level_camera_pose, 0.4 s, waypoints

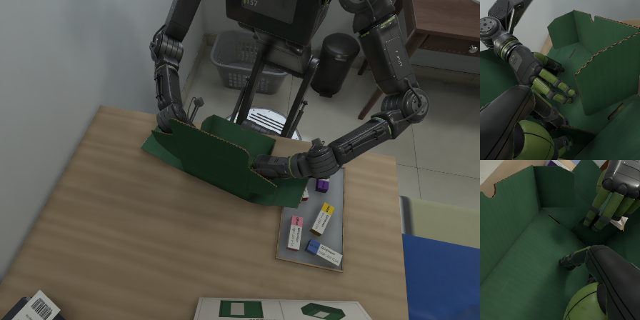R -70 783 390, 2 100 -2, 89 -3 -46, 96, tips 16 -10 122, 24 104 125, 6 106 125, -10 40 66, -22 39 60. L 66 744 315, -32 92 -23, 86 17 -49, 0, tips 16 -39 124, 25 -51 126, 5 -52 125, -10 -43 56, -22 -41 51. Base. Camera 798, 2 89 46, 100 -2 0
R483696348502600498589497454096t500500500i500500500m500500500r500500500l500500500 L516686329468592477586517451000t500500500i500500500m500500500r500500500l500500500 B500500500

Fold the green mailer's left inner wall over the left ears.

R482699348500600500588500453096t502502500i500502500m498502501 L517690329469592478585517451000t511463479i491524487m500515491r500501500l501501501
